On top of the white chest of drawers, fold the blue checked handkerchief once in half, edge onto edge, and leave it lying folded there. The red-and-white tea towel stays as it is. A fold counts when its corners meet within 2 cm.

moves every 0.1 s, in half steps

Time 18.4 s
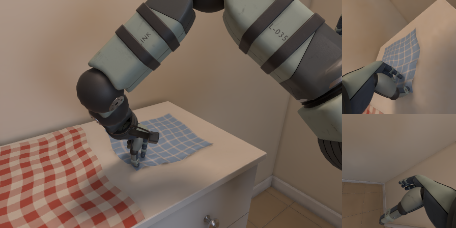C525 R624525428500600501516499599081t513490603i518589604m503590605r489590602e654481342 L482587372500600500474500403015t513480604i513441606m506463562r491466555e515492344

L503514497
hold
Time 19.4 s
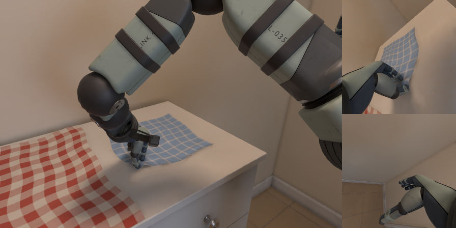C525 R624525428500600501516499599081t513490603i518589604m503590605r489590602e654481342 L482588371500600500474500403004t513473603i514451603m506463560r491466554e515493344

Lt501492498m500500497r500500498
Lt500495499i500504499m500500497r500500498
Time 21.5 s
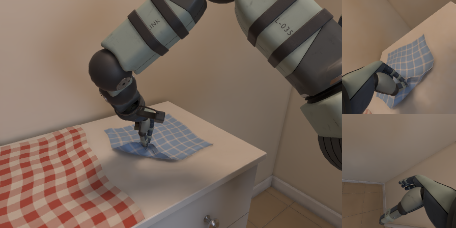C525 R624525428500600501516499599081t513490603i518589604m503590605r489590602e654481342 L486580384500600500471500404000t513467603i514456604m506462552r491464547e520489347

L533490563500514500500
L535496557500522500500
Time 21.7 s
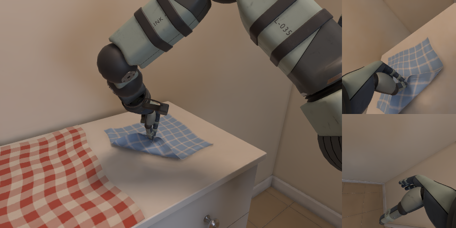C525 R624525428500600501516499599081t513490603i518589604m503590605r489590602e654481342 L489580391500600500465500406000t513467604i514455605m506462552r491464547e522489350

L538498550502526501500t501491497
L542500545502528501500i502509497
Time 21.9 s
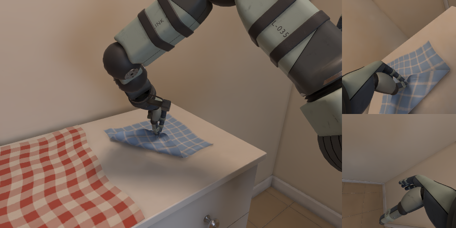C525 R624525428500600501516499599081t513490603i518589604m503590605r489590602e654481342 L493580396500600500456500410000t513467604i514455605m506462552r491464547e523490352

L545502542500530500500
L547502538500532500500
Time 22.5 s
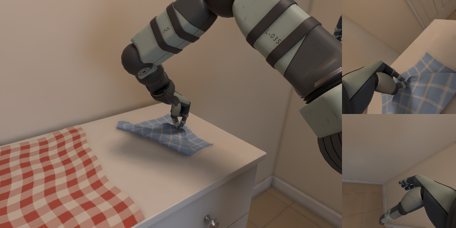C525 R624525428500600501516499599081t513490603i518589604m503590605r489590602e654481342 L508582407500600500427500432000t513467604i514455605m506462552r491464547e526494359

L553500507500536500500
L554500500500536500500
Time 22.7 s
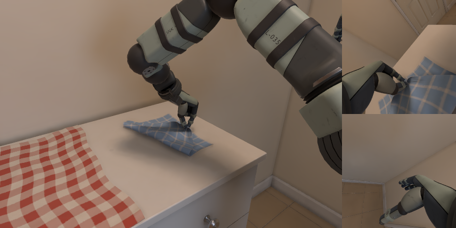C525 R624525428500600501516499599081t513490603i518589604m503590605r489590602e654481342 L513582408500600500418500442000t513467604i514456605m506462552r491464547e527495361

L546498493500536500500e504502506
L538498485500536500500e498500499
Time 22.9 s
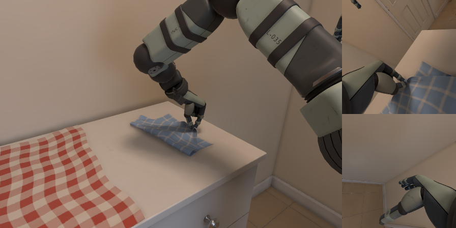C525 R624525428500600501516499599081t513490603i518589604m503590605r489590602e654481342 L518582407500600500411500454000t513467604i514456605m506462552r491464547e529495362

L529498482501534498500e494502498
L518500482500528500500e493504497
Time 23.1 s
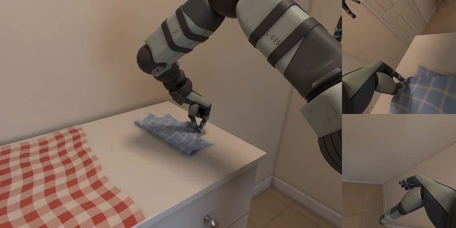C525 R624525428500600501516499599081t513490603i518589604m503590605r489590602e654481342 L521582406500600500406500465000t513467604i514456605m506462552r491464547e529495362

L510500480500522500500
L506500479500518500500
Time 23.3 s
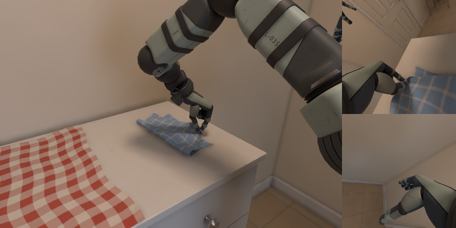C525 R624525428500600501516499599081t513490603i518589604m503590605r489590602e654481342 L521582404500600500404500472000t513467604i514456605m506462552r491464547e528495361

L503498482500514500500
L503498486500512500500
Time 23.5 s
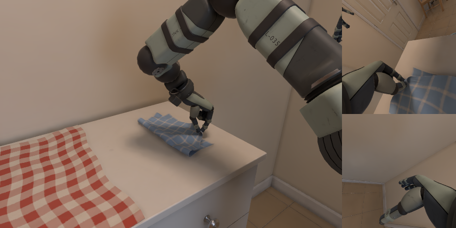C525 R624525428500600501516499599081t513490603i518589604m503590605r489590602e654481342 L521582402500600500403500477000t513467604i514456605m506462552r491464547e528495361

hold
L502500496
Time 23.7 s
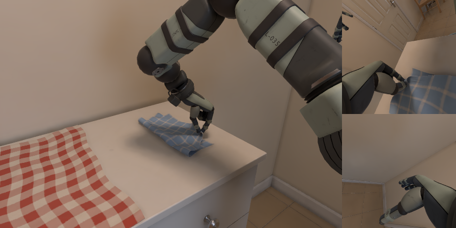C525 R624525428500600501516499599081t513490603i518589604m503590605r489590602e654481342 L522582402500600500402500479000t513467604i514456605m506462552r491464547e528495362

hold
hold
L502498494500502500500
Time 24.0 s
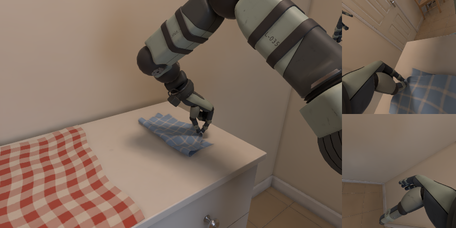C525 R624525428500600501516499599081t513490603i518589604m503590605r489590602e654481342 L521582402500600500402500479000t513467604i514456605m506462552r491464547e528495362

L502500490500504500500
L500502485500506500500
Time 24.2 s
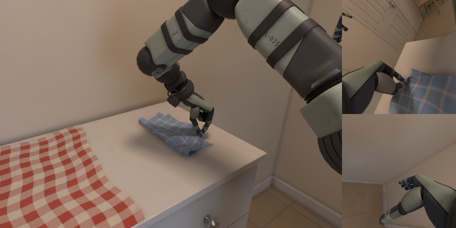C525 R624525428500600501516499599081t513490603i518589604m503590605r489590602e654481342 L521583401500600500402500480000t513467604i514456605m506462552r491464547e528495362

L500502483500508500500e493500495
L499500480500508500500e490498492
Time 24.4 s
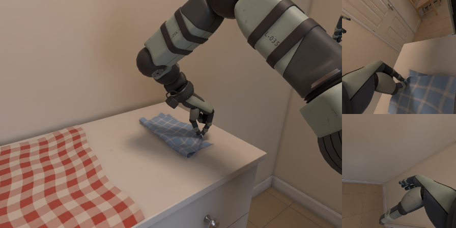C525 R624525428500600501516499599081t513490603i518589604m503590605r489590602e654481342 L521583399500600500401500484000t513467604i514456605m506462552r491464547e528495361

L499500480502508501500e492498493
L499502480502508501500
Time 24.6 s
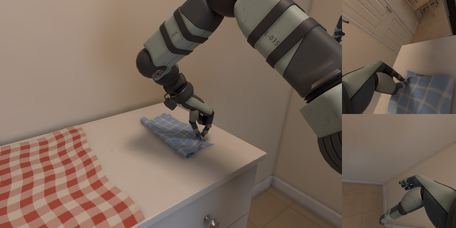C525 R624525428500600501516499599081t513490603i518589604m503590605r489590602e654481342 L521583397500600500401500487000t513467604i514456605m506462552r491464547e528494360

L500502483500508500500
L502500486500506500500
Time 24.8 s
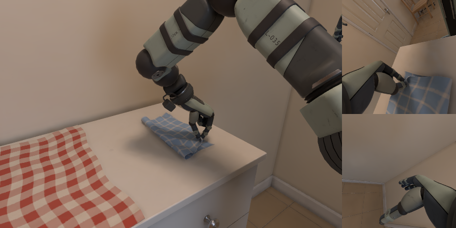C525 R624525428500600501516499599081t513490603i518589604m503590605r489590602e654481342 L521584396500600500401500490000t513467604i514456605m506462552r491464547e528494360

L502500490500504500500
hold
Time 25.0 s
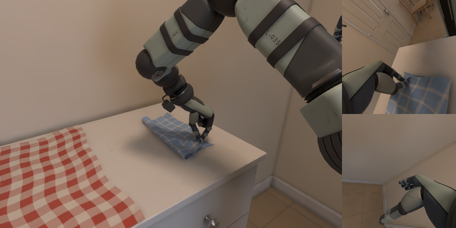C525 R624525428500600501516499599081t513490603i518589604m503590605r489590602e654481342 L521584395500600500400500491000t513467604i514456605m506462552r491464547e528494360

L502498496
L502498496
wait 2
Lt501494498i501506498m500500502r500501502
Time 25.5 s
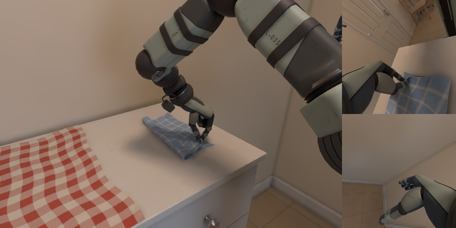C525 R624525428500600501516499599081t513490603i518589604m503590605r489590602e654481342 L521584395500600500400500491000t513467604i514456605m506462552r491464547e528494360

Lt500499500i499500500m499501505r500501504
Lt500507501i499492501m499502507r500503506
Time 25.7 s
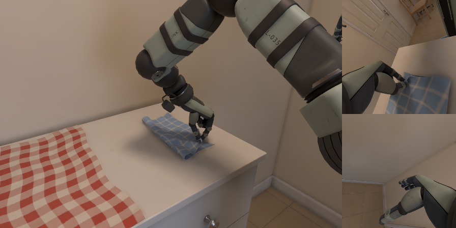C525 R624525428500600501516499599081t513490603i518589604m503590605r489590602e654481342 L521584395500600500400500491000t513467604i514455605m505463556r491465550e528494360

Lt500508501i499492501m500501507r500502506
Li499492500r500501504
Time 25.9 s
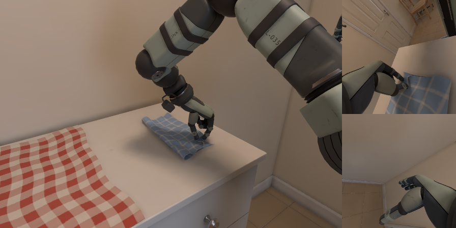C525 R624525428500600501516499599081t513490603i518589604m503590605r489590602e654481342 L521584395500600500400500491004t513473605i513449606m505464560r491467554e528494360

Li499497500m500500502r500500503
Lt500501500m500500502
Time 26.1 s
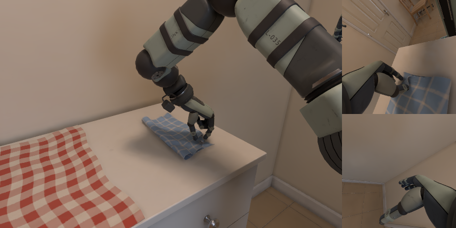C525 R624525428500600501516499599081t513490603i518589604m503590605r489590602e654481342 L521584395500600500400500491006t513475605i513447605m505464561r491467555e528494360

Lt500501500i500499500
Lt500503500i500497500
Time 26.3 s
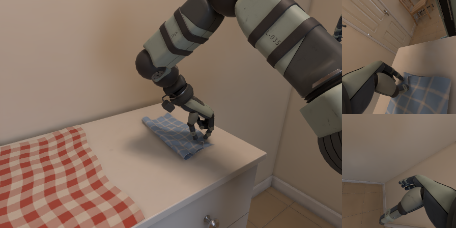C525 R624525428500600501516499599081t513490603i518589604m503590605r489590602e654481342 L521584395500600500400500491007t513475605i513447605m506464562r491467556e528494360

hold
hold
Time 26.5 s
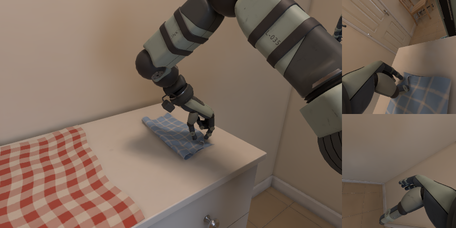C525 R624525428500600501516499599081t513490603i518589604m503590605r489590602e654481342 L521584395500600500400500491010t513477605i513445605m506464563r491467556e528494360

hold
L502500496t500504500i500496500
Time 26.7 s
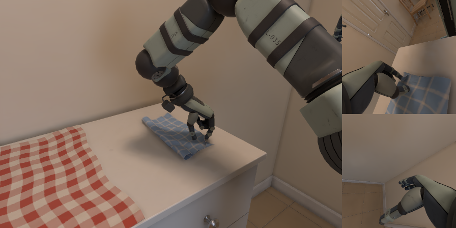C525 R624525428500600501516499599081t513490603i518589604m503590605r489590602e654481342 L521584395500600500400500491011t513477605i513445605m506464563r491467556e528494360

hold
hold
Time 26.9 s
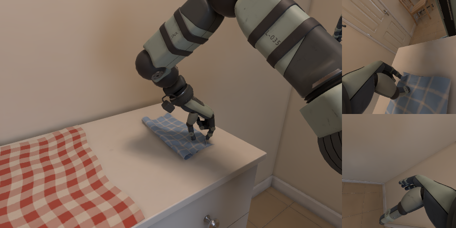C525 R624525428500600501516499599081t513490603i518589604m503590605r489590602e654481342 L521584395500600500400500491015t513480605i513441605m506464563r491467556e528494361

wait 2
Li500499500
L503498499t500504500i500496500
hold
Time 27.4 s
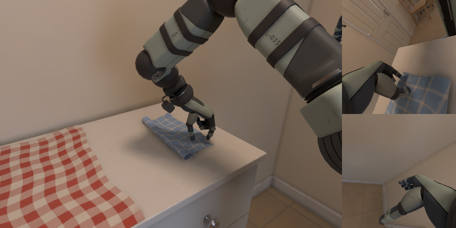C525 R624525428500600501516499599081t513490603i518589604m503590605r489590602e654481342 L521584395500600500400500491016t513481605i513440605m506464563r491467556e528494361

hold
hold
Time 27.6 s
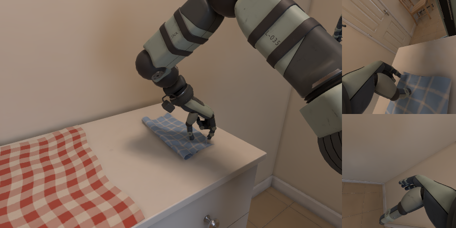C525 R624525428500600501516499599081t513490603i518589604m503590605r489590602e654481342 L521584395500600500400500491021t513484605i513437605m506464563r491467556e528494361

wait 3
L510504496
L519508495
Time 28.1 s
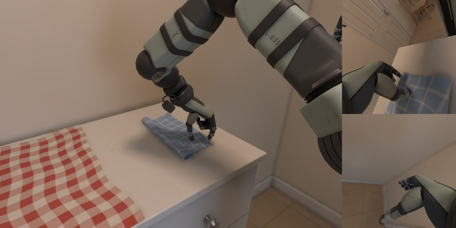C525 R624525428500600501516499599081t513490603i518589604m503590605r489590602e654481342 L521585395500600500400500491022t513485605i513437605m506464563r491467556e528494361

L530508495
L538504496
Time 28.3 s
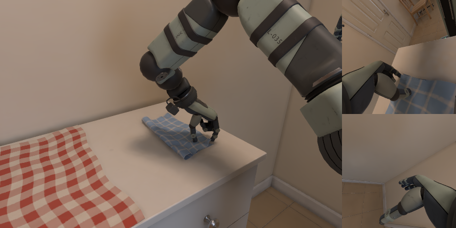C525 R624525428500600501516499599081t513490603i518589604m503590605r489590602e654481342 L524586395500600500400500491022t513485605i513437605m506464563r491467556e530494362

L543502496
L543502494
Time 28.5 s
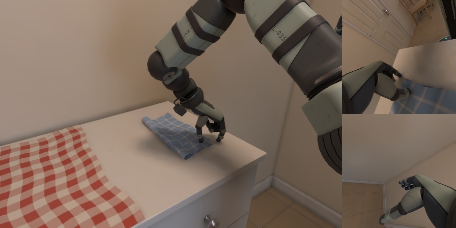C525 R624525428500600501516499599081t513490603i518589604m503590605r489590602e654481342 L529586395500600500400500491022t513485605i513437605m506464563r491467556e534493363

L535502495
L524502495
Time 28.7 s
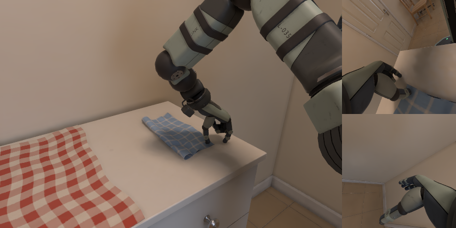C525 R624525428500600501516499599081t513490603i518589604m503590605r489590602e654481342 L533587395500600500400500491022t513485605i513437605m506464563r491467556e537492364

L512504496
L505508498
